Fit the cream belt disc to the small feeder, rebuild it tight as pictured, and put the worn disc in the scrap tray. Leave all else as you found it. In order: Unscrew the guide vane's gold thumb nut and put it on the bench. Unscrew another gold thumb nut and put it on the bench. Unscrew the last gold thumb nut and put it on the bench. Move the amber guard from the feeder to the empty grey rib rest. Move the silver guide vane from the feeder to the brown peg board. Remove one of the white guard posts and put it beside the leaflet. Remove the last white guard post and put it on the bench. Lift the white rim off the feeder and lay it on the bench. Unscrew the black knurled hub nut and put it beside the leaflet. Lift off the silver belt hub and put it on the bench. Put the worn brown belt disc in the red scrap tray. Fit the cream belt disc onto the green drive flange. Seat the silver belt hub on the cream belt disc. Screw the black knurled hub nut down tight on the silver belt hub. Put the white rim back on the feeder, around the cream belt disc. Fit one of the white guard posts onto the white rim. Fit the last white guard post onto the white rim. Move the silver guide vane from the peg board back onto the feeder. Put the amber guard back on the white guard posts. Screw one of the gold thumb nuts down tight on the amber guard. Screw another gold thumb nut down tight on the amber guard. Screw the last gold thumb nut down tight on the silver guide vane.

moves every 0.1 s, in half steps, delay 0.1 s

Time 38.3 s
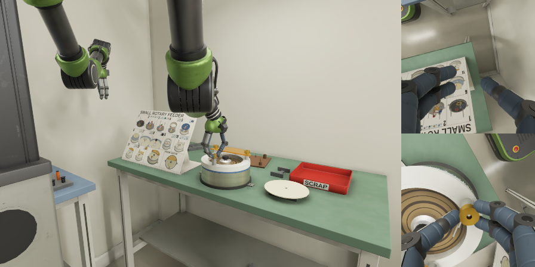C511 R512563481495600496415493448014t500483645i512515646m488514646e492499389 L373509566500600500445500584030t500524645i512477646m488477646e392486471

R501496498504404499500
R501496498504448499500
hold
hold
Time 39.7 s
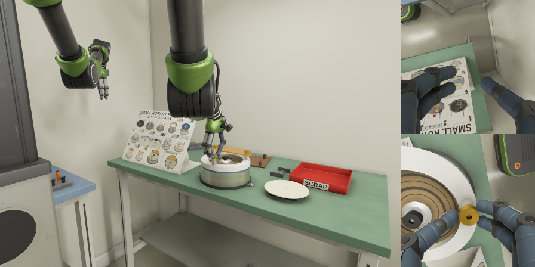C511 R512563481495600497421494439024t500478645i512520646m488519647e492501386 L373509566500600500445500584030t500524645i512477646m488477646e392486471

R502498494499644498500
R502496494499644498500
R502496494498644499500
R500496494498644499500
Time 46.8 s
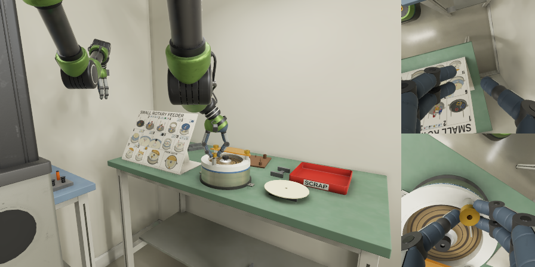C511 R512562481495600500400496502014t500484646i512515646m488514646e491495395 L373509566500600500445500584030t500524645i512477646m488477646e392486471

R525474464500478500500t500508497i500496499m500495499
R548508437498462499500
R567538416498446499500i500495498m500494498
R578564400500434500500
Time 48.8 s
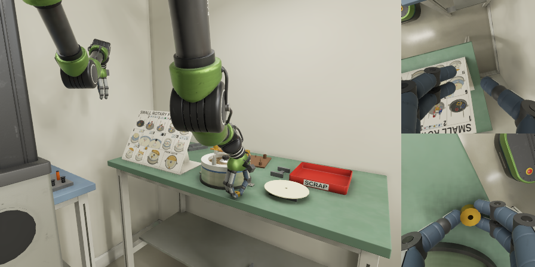C511 R531593457497600497414496450014t500484645i512516647m488515646e497506372 L373509566500600500445500584030t500524645i512477646m488477646e392486471

R499502496t500499500i500500501m500499500
Rt500498500i500501500m500501500
Rt500497500i500502499m500502499
Rt500496500i500504499m500504499
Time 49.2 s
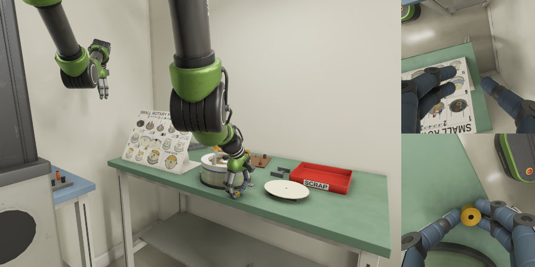C511 R531593457497600497414496450016t500484645i512517647m488516647e497507371 L373509566500600500445500584030t500524645i512477646m488477646e392486471

Rt500493501i500506500m500507500
Rt500491501i500506500m500507500
Rt500490502i500503500m500504500
Rt500490502m500501500
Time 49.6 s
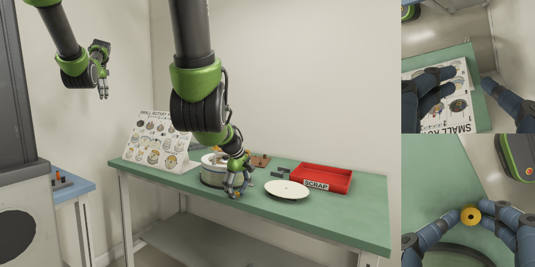C511 R531593457497600497414496450025t500480644i512523647m488523647e496507371 L373509566500600500445500584030t500524645i512477646m488477646e392486471

Rt500491502
R501502496
R501502496
R501490496
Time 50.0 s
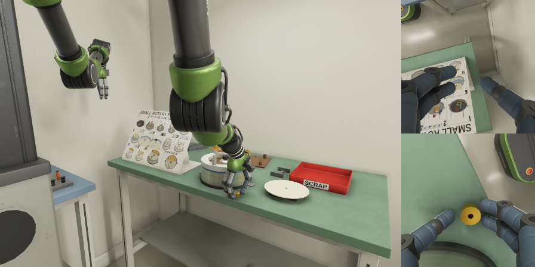C511 R531593457497600497414496450032t500474645i512524647m488524647e496507371 L373509566500600500445500584030t500524645i512477646m488477646e392486471

R501472496
R504456493500508500500
R512448489500524500500t500504500
R515458486500544500500t500505499
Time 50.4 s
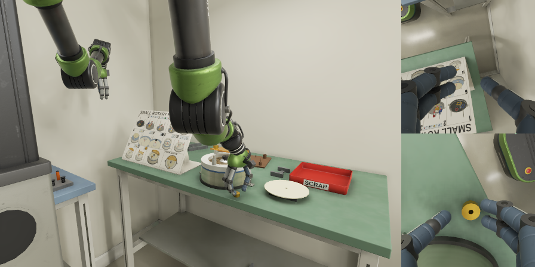C511 R532589457497600497413496451037t500470646i512524647m488524647e496507370 L374509566500600500445500584030t500524645i512477646m488477646e392486471

R515474486500568500500t500505499
R517484486500588500500
R520490483500606500500
R527488481501618498500
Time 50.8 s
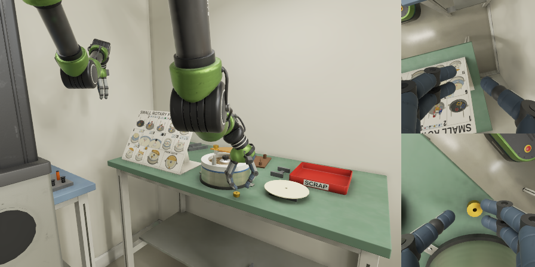C511 R534584455496600499401496489032t500475645i512524647m488524647e497506372 L373509566500600500445500584030t500524645i512477646m488477646e392486471

R530488478499624498500
R530488476498628499500
R531488474498628499500
R531488474498628499500
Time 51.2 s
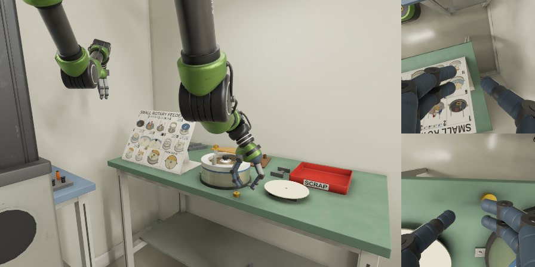C511 R539583452497600502418496557031t500475645i512524647m488524647e500503380 L373509566500600500445500584030t500524645i512477646m488477646e392486471

R531486474498626499500
R532488478500626500500
R534490485502626501500
R538492491506626500500
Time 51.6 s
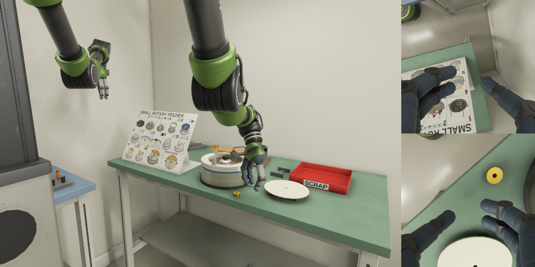C511 R544581448499600504478496597031t500475645i512524647m488524647e507498387 L373509566500600500445500584030t500524645i512477646m488477646e392486471

R542492494508626500500
R541492489508628500500
R537490482505628504500
R529488471500628506500
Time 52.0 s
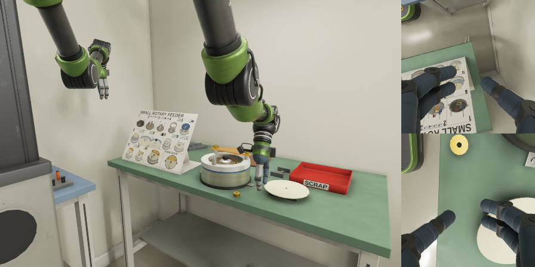C511 R550580448504600508549491587031t500475645i512524647m488524647e515495388 L373509566500600500445500584030t500524645i512477646m488477646e392486471

R523484459495626509500
R518482455493626510500
R519482458495626511500
R521486465498626508500
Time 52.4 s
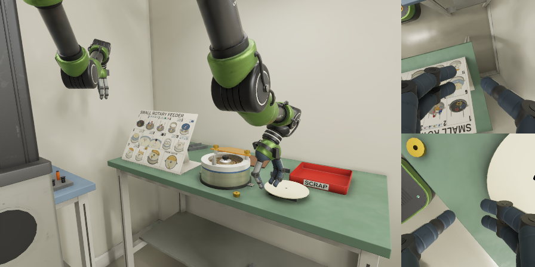C511 R554578442504600502595496531031t500475645i512524647m488524647e518498381 L373509566500600500445500584030t500524645i512477646m488477646e392486471

R526488470498626506500
R527488473499628504500
R528488475501628502500
R528490475502628501500
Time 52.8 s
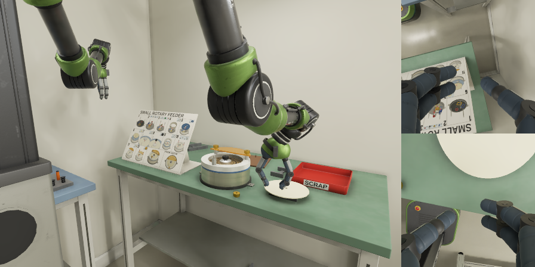C511 R559576437501600499591499459031t500475645i512524647m488524647e516503370 L373509566500600500445500584030t500524645i512477646m488477646e392486471

R528490475502626501500
R528488475502626501500
R528488475502626501500
R528490475502626499500
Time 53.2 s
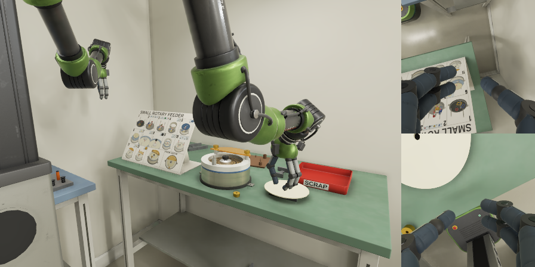C511 R564574434500600499540499408031t500475645i512524647m488524647e509508360 L373509566500600500445500584030t500524645i512477646m488477646e392486471

R528490477502622499500
R522492482502598499500
R514494489502560499500
R506496493501526498500
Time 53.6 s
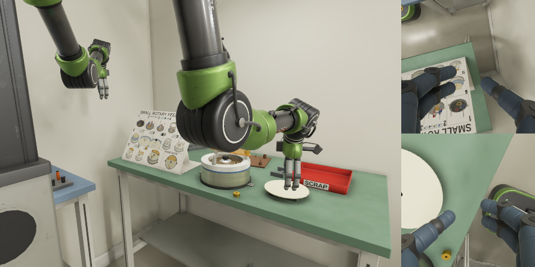C511 R568573430499600500476500403031t500475645i512524647m488524647e502510354 L373509566500600500445500584030t500524645i512477646m488477646e392486471

hold
hold
hold
hold
hold
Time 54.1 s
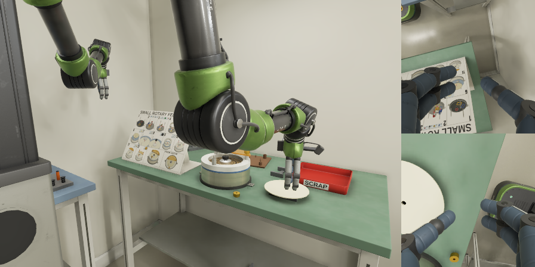C511 R568572430500600500470500405031t500475645i512524647m488524647e501510353 L373509566500600500445500584030t500524645i512477646m488477646e392486471

hold
R499502498
hold
hold
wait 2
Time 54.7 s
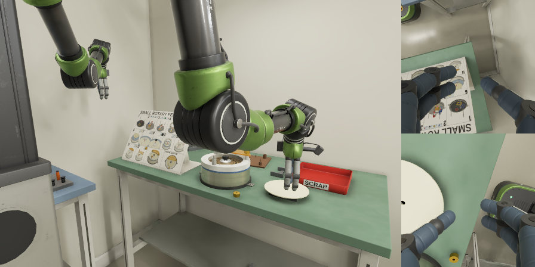C511 R568573430500600500470500405031t500475645i512524647m488524647e501510353 L373509566500600500445500584030t500524645i512477646m488477646e392486471

R501498496 B503502500
B513507500
B526513499
B536518499
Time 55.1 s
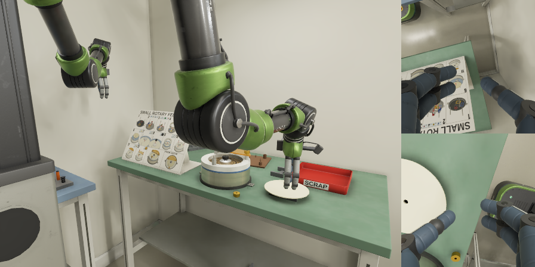C511 R569572432500600501470501405031t500475645i512524647m488524647e501510355 L374508568501600501445500584030t500524645i512477646m488477646e392486474

B541521499
B540521499
B532517499
R497496491 B520511499
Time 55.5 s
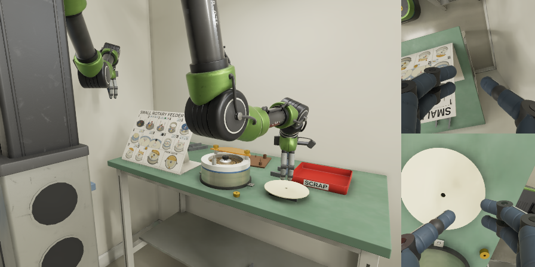C511 R573573453500600500470500405031t500475645i512524647m488524647e505510373 L378511590500600499446501584030t500524645i512477646m488477646e396486491

hold
hold
hold
hold
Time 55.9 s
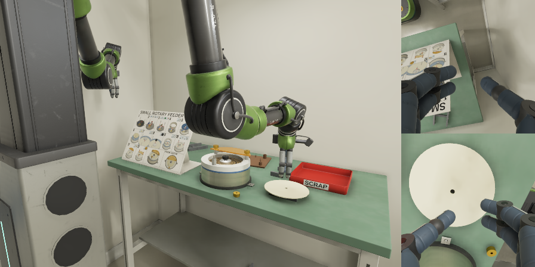C511 R572572454500600500469500405031t500475645i512524647m488524647e504511378 L378509591500600500446500584030t500524645i512477646m488477646e396486496

hold
hold
hold
hold
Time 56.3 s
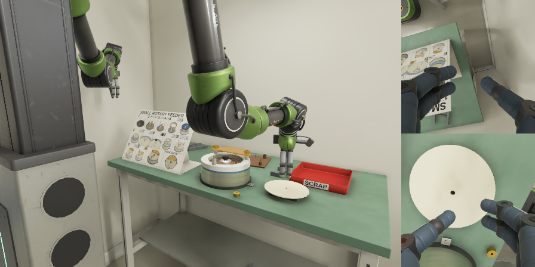C511 R573573455500600500469500405031t500475645i512524647m488524647e505510378 L379510592500600500446500584030t500524645i512477646m488477646e397485497

hold
hold
hold
hold
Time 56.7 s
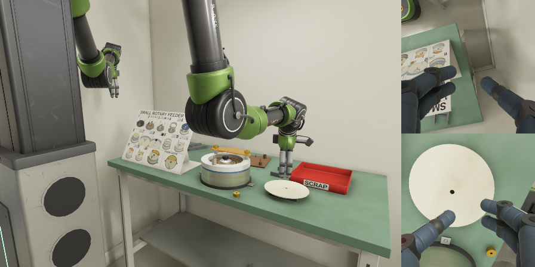C511 R573572454500600500469500405031t500475645i512524647m488524647e505510378 L378509591500600500446500584030t500524645i512477646m488477646e396486497

hold
L513486491500502500500
L529474479500508500500
L565478459500516500500
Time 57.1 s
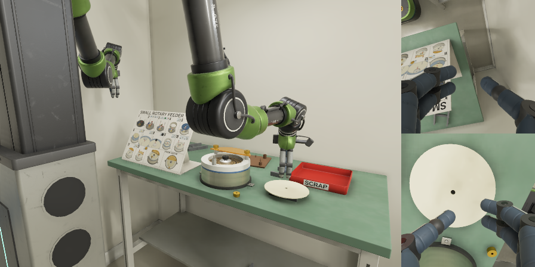C511 R573573455500600500469500405031t500475645i512524647m488524647e505510378 L379509592500600500446500584030t500524645i512477646m488477646e397486497

L599492442500522500500
L625506431498528499500
R501500496 L635512426498530499500
L637514426498532499500
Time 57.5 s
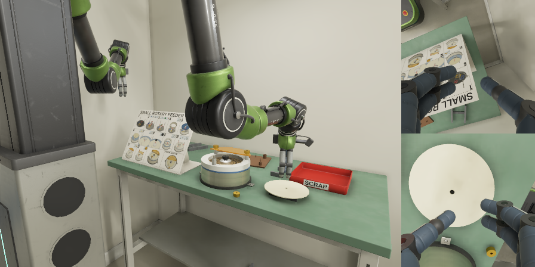C511 R573573455500600500469500405031t500475645i512524647m488524647e505510378 L396507583500600500457500590030t500524645i512477646m488477646e402491491

L638516424498532499500
L638514424498532499500
L636514424496532499500
L636514424496532499500
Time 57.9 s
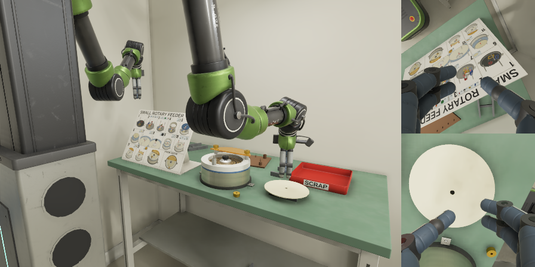C511 R573573455500600500469500405031t500475645i512524647m488524647e505510378 L419510571500600499475501597030t500524645i512477646m488477646e411498482

L638516424496532499500
L638516424499532498500
L638516424499532498500
L638514424498532499500
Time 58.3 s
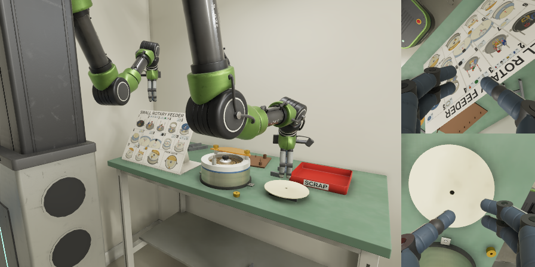C511 R573573455500600500469500405031t500475645i512524647m488524647e505510378 L442513559500600498493502600030t500524645i512477646m488477646e418501474

L638514424498532499500
L638514424498532499500
L635516426498532499500
L635516426498532499500
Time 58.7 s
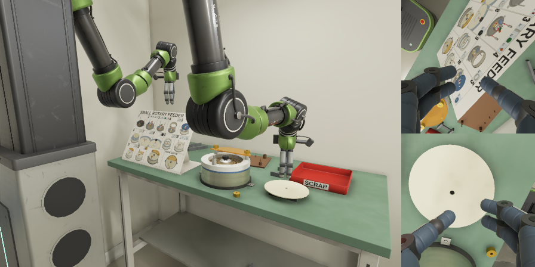C511 R573573455500600500469500405031t500475645i512524647m488524647e505510378 L466516547499600497512503599030t500524645i512477646m488477646e424503467

L637514426498532499500
L638514424498532499500
L638514424498532499500
L633518425498536499500
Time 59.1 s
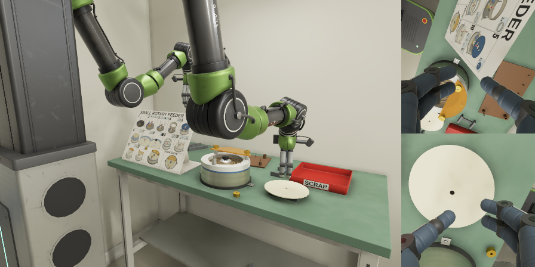C511 R573573455500600500469500405031t500475645i512524647m488524647e505510378 L489518535498600497530504595030t500524645i512477646m488477646e432502464

L628524430498540499500
L610544439499532498500
L588562451499518498500
L558582465
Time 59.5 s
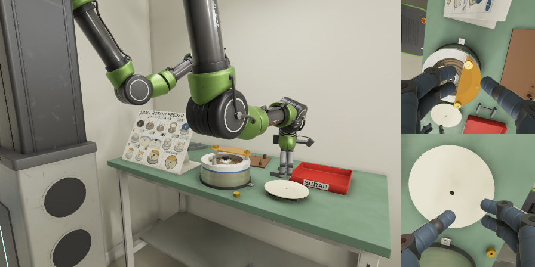C511 R573573455500600500469500405031t500475645i512524647m488524647e505510378 L510524524496600496549505587030t500524645i512477646m488477646e440500461

L533588481
L511586491
L501574496
L497550497
